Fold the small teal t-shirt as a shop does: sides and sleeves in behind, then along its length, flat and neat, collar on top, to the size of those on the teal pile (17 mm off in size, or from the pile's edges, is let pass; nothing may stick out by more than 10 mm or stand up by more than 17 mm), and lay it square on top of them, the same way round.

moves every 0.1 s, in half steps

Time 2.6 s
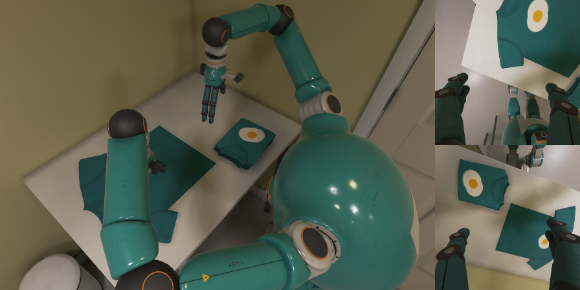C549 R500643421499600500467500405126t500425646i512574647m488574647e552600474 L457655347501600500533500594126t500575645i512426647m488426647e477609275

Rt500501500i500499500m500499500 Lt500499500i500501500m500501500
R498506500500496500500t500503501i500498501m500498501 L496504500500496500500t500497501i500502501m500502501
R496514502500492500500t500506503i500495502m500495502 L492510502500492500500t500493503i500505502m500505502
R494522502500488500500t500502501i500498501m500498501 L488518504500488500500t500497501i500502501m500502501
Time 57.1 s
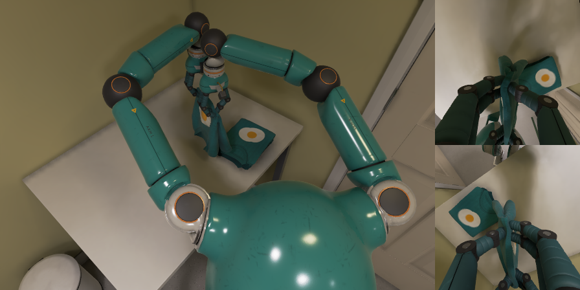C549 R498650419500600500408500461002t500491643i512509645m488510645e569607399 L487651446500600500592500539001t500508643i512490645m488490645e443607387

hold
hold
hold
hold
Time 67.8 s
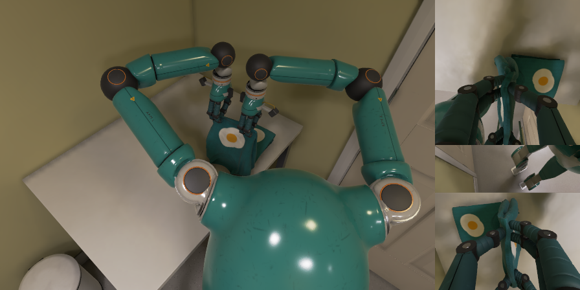C549 R528664412498600496440496420001t500491643i512509645m488510645e604616409 L505665430497600496560505580000t500508643i512490645m488490645e439609399

R524528530498500502500 L522526532498500502500
R524532532496500504500 L522530532496500502500
R522530532496500504500 L522530532496500502500
R522528530496500502500 L522530530496500502500
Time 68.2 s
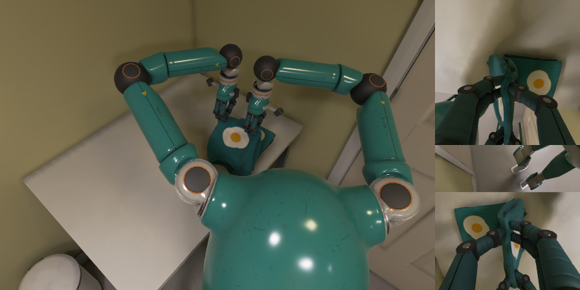C549 R533669418495600494440492420001t500491643i512509645m488510645e610622411 L509671436496600494560507579000t500507643i512490645m488490645e446610406

R520528526496500502500 L520528526498500502500
R520526524 L520524526498500502500
R520524524498500502500 L518524526498498502500
R518524524498500502500 L518522524498498502500
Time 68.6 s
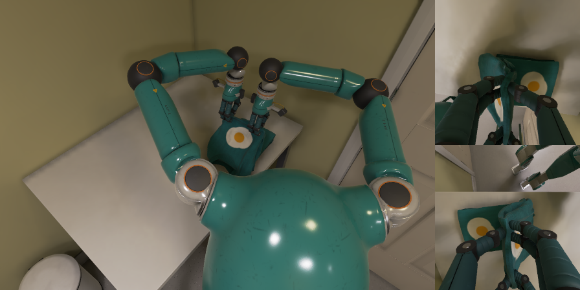C549 R538676424494599491440489421001t500491643i512509645m488510645e614627412 L514677442494599491560511579000t500507643i512490645m488490645e452612411

R516522522498500502500 L516522522498500502500
R516520522498500502500 L516522522498500502500
R516520520498500502500 L516520522498500502500
R514518516498500502500 L512518518498500502500
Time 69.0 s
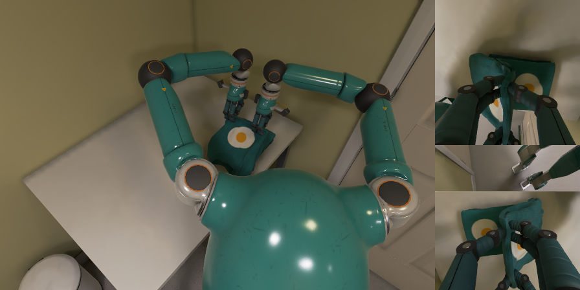C549 R541680429492599490440487421001t500491643i512509645m488510645e618631412 L518682446492599490560513579000t500507643i512490645m488490645e458615416

R508510510 L506510510
hold
hold
hold
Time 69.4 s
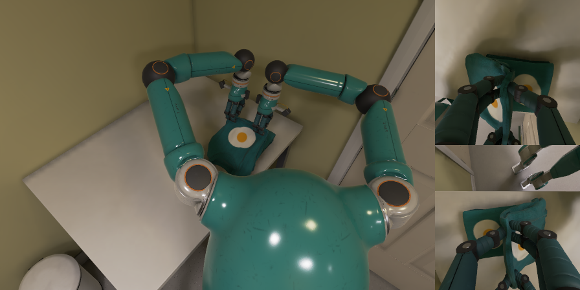C549 R542682430492599489441486421001t500491643i512509645m488510645e618632412 L519684448492599489559514579000t500507643i512490645m488490645e460615417

hold
R508510510498500502500e504500500 L508508510498500502500
R514520520496500502500 L514518520496500502500e530506514
R518522524496500502500 L518524524496500502500
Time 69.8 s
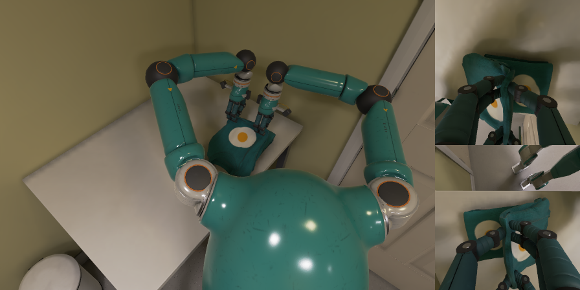C549 R543683432491599488441485421001t500491643i512509645m488510645e619632412 L520685449491599488559515579000t500507643i512490645m488490645e463616418

R518520522496500504500 L518520524496500502500
R516522520496500504500 L514522520496500504500
R516520520496500502500 L514520520
R514518518496500502500 L514518520498500502500
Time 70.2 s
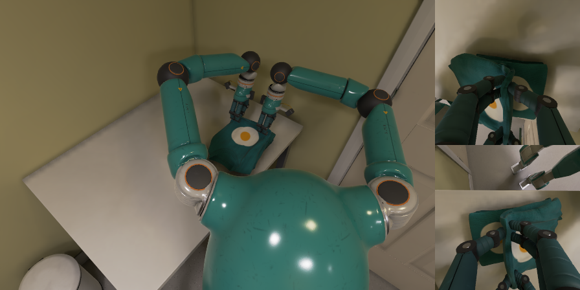C549 R548689437489598485441481422001t500491643i512509645m488510645e621636412 L524690455488598485559519578000t500507643i512490645m488490645e470619421

R514516518 L514516518496500502500
R514516518498500502500 L514514516
R514514516498500502500 L512514516498500502500
R512512516498500502500 L510514516
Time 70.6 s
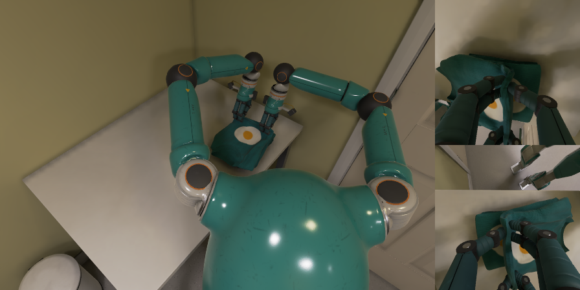C549 R550692441487598483441478422001t500491643i512509645m488510645e623639412 L527693458487598483559521578000t500507643i512490645m488490645e476623424

R510514516498500502500 L510514516498500502500
R510514514498500502500 L512514516498500502500
R510512514498500502500 L512512516498500502500
R510510514498500502500 L510510514498500502500
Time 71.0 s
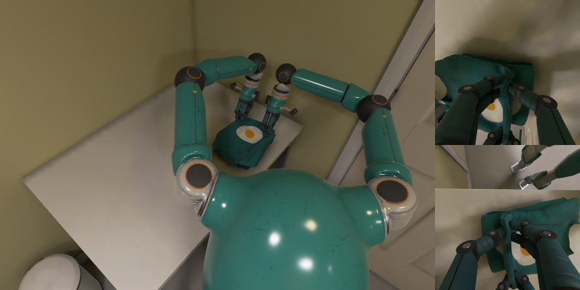C549 R553695444486597481442476422001t500491643i512509645m488510645e623641412 L529696462486597481559524577000t500507643i512490645m488490645e481626425

R510510512 L508510512
R510510512498500500500 L508510512
R508508510 L508508512498500502500
R506506506 L506504508
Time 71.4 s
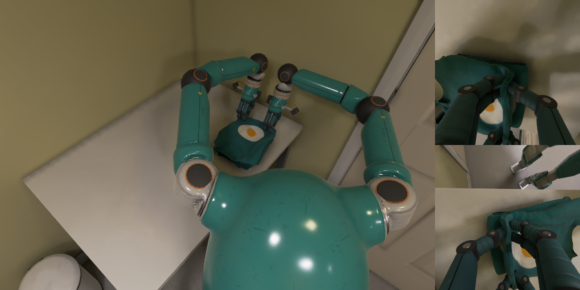C549 R554697447485597480442475423001t500491643i512509645m488510645e623643413 L531698464485597480558525577000t500507643i512490645m488490645e486628426

R502502502500500502500 L502502502
hold
R500500500500500500500
R500500500
hold
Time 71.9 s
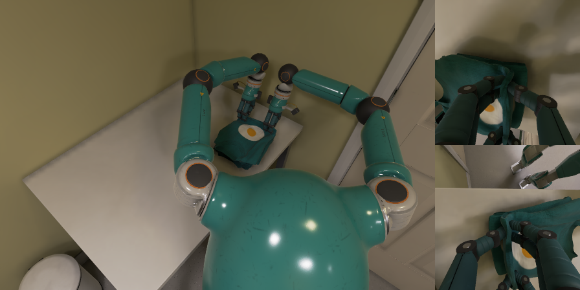C549 R555697447485597479442474423001t500491643i512509645m488510645e623643413 L531699465484597479558526577000t500507643i512490645m488490645e487629426

R502500500 L500500502
R504502504498500502500 L504504506498500500500
R506506510496500502500 L506508510496500502500
R508510512494500504500 L508510512494500504500m500516493
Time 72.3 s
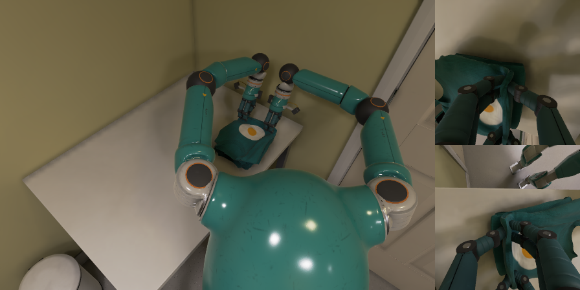C549 R556698448483596477442472423001t500491643i512509645m488510645e623644413 L532700466483596477558528576000t500507643i512490645m488490645e489630427

R508512510494500506500 L508512512494500506500
R508512510494500506500 L508510510494500506500
R506510508494500504500 L506508508496500504500
R504506504 L504508504498500502500i500516493
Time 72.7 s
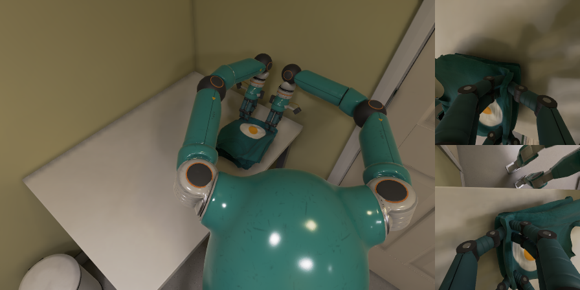C549 R557700450480594473443467425001t500491643i512509645m488510645e622647413 L534701468480594474557533575000t500507643i512490645m488490645e497634427

R504504502 L502506502498500502500
R502504502500500500500 L500504502
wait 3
Rt500515493i500488495m500488495 Lt500485492i500513494m500513494
Rt500503498i500497498m500497498 Lt500497498i500503498m500504498
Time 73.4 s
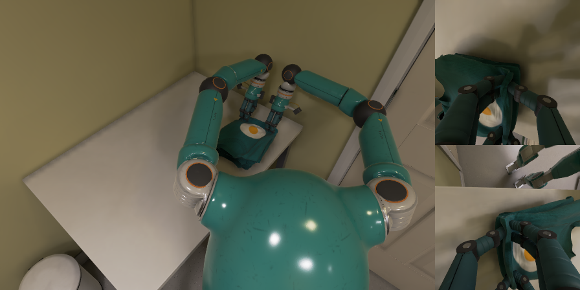C549 R557700450480594473444466425002t500491643i512510645m488510645e622647413 L534702468479594473557534575001t500507643i512490645m488490645e499636427

Rt500493502i500506501m500506501 Lt500509502i500494501m500495501
Rt500490503i500508502m500508502 Lt500512502i500492501m500492501
Rt500490502i500509502m500509502 L500502500t500512503i500491502m500491502
Ri500508502m500507502 Lt500507501i500495501m500493501
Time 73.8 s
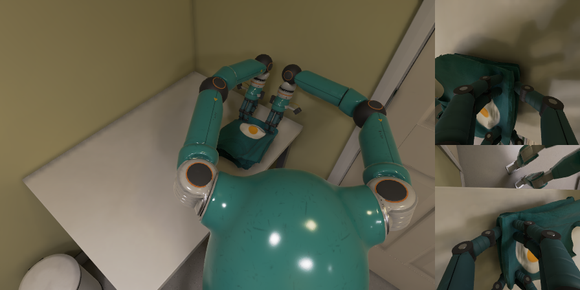C549 R557701450480594473443466425019t500481646i512517647m488517646e622647413 L534702468479594473557534575020t500519646i512483646m488483646e499636427

Rt500498500i500506501m500505501 Lt500502500m500495501
Rt500499500i500504500 Lt500501500i500498500m500495501
Rt500492500i500508500m500508500 Lt500508500i500491500m500488500
Lm500487500
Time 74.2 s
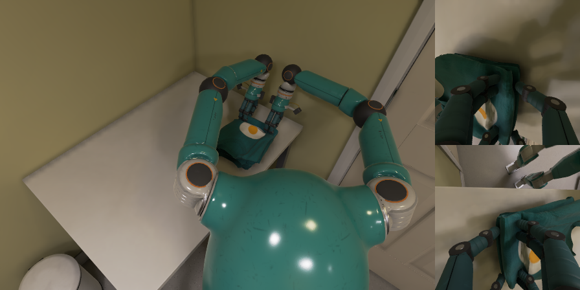C549 R557701450480594473443466425030t500476646i512524647m488523647e622647413 L534702468479594473557534575031t500524646i512478647m488475647e499636427

Ri500505500 Lm500489499
Lm500498500
Li500499500m500503500
Lm500505500
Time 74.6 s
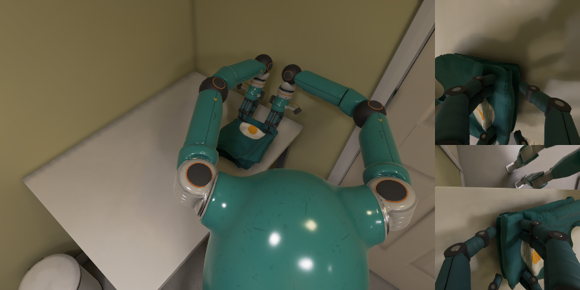C549 R557701450480594473444466425038t500472645i512527647m488527647e622647413 L534702468479594473557534575040t500528646i512473647m488470647e499636427

hold
hold
R502500502 L502500504
R506500506 L504500506
R508500508 L508500506
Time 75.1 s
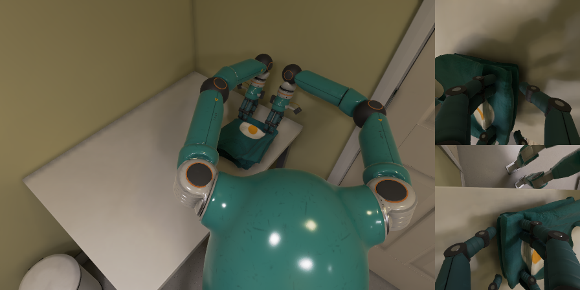C549 R558701451480594473444466425038t500472645i512527647m488527647e622647413 L534702469479594473557534575038t500528646i512473647m488473647e500636427

R508500508 L508500508
R506500508 L508500508
R506500510 L506500508
R506500508 L506500508
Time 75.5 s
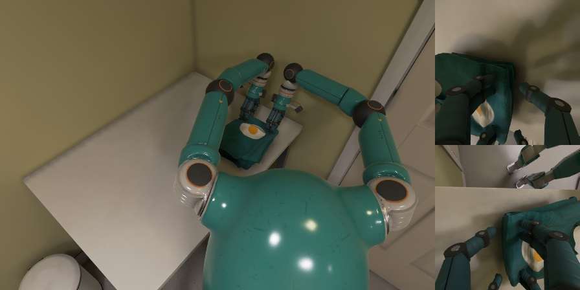C549 R559701453480594473443466425038t500472645i512527647m488527647e622647413 L536702470479594473557534575038t500528646i512473647m488473647e504638426

R506500506 L506502508
R504500504
hold
hold
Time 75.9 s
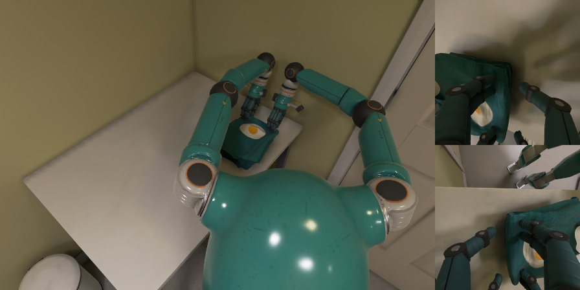C549 R560701454480594473444466425038t500472645i512527647m488527647e622647413 L537702471479594473557534575038t500528646i512473647m488473647e507639426

R500494500e500488500 L500492500
R500488500502500498500 L500486500502500498500
R500482498 L500482500504500496500
R500482498504500498500 L498482500
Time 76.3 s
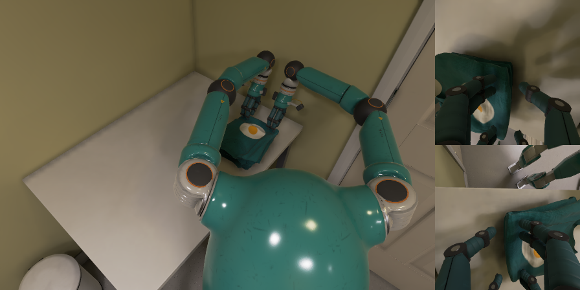C549 R560699454481595474443467424038t500472645i512527647m488527647e622645413 L537700471480594474557533575038t500528646i512473647m488473647e504637426

R500478498504500496500 L498478500504500498500
R500476498504500496500 L498478498504500496500
R500476496506500496500 L496474498506498496500
R498476494506500496500t500499500i500501500m500501500 L494474498506500496500t500501500i500499500m500499500
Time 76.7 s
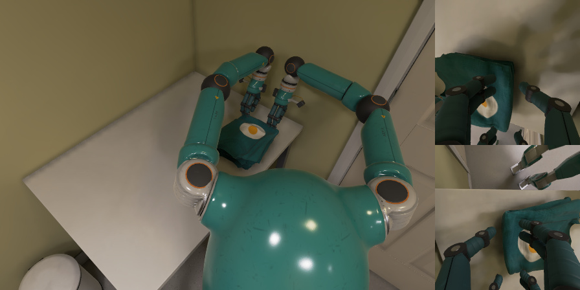C549 R560693453483596478442472423038t500472645i512527647m488527647e623642412 L536695471483596477558528577038t500528646i512473647m488473647e500632426

R496472492508500494500 L492474494508500494500
R494472486508500494500t500498500i500502500m500502500 L488474490508500492500t500502500i500498500m500498500
R490472480508500494500 L482470486510500492500
R488472474510500492500t500498500i500502500m500502500 L478472482510500494500t500502500i500498500m500498500
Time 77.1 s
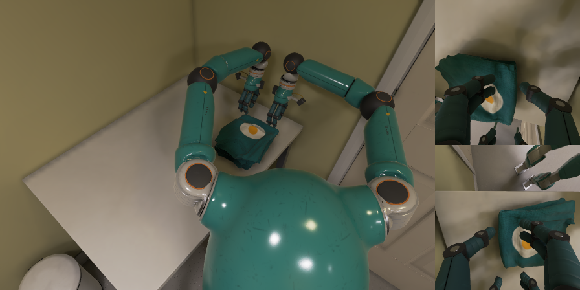C549 R559687450487598483441479422041t500470646i512528647m488529647e624637412 L534689470488598484559520578041t500530646i512472647m488471647e488625425

R486472468510500492500 L474472476508500494500
R484474462508500494500t500498500i500502500m500502500 L470474472508500492500t500502500i500498500m500498500
R480474458508500494500e502470494 L466472470508500492500e430464477
R480476456508500494500t500498500i500502500m500502500 L464474466508500494500t500502500i500498500m500498500
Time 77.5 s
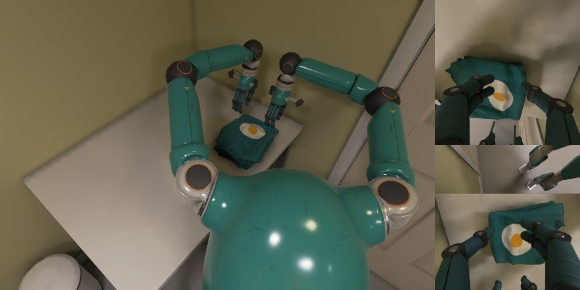C549 R556681442493599491440489421045t500469646i512530647m488530647e625631411 L527683464493599491560511579045t500532646i512470647m488470647e473618422

R480476456508500494500 L464476466508500494500
R480478456506500494500t500498500i500502500m500502500 L464480466508500494500i500498500m500498500
R478478456506500494500 L464480466506500494500t500501500
R478480458506500494500 L466482468506500496500t500501500
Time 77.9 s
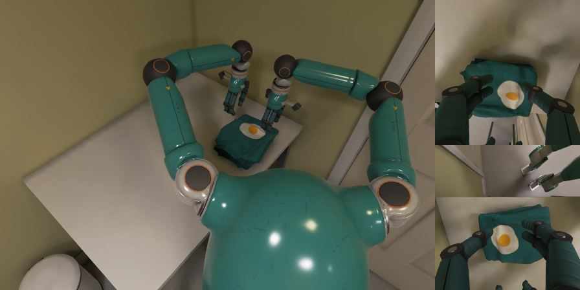C549 R552677434497600496440495420048t500467645i512532647m488532647e623626410 L520679457497600497560504580048t500533646i512468647m488468647e459613415

R482484462506500496500 L470482472506500496500i500499500
R486488468504500498500 L476486476t500501500
R492492482 L486494486500500498500
hold
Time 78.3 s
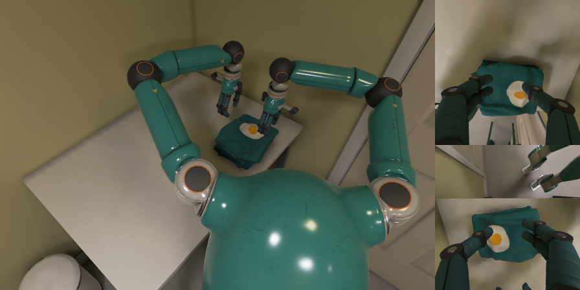C549 R548674426500600500440500420049t500466645i512532647m488533647e621624410 L514675452500600500560500580049t500534645i512467647m488468647e451612411

L500500500500500500500
hold
R500500500500498498500 L498500500500498500500
R496502498500492498500 L496500498500492500500
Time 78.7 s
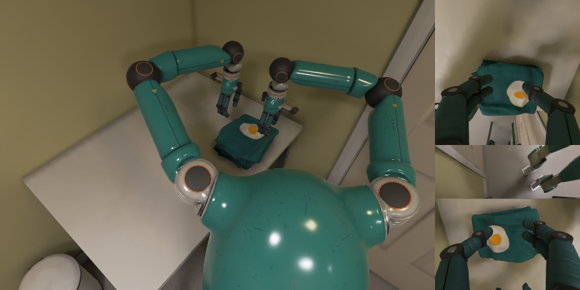C549 R548674426500600500440500420049t500466645i512532647m488533647e621624410 L514675452500600500560500580049t500534645i512467647m488468647e451612411

R494506496500486500500e498498500 L492500494500486500500t500499500
R492508496500482500500 L492500492500482500500
R492506494500478500500t500501500i500499500m500499500 L492500490500478500500i500501500m500501500
R492508494500476500500 L490500488500476500500
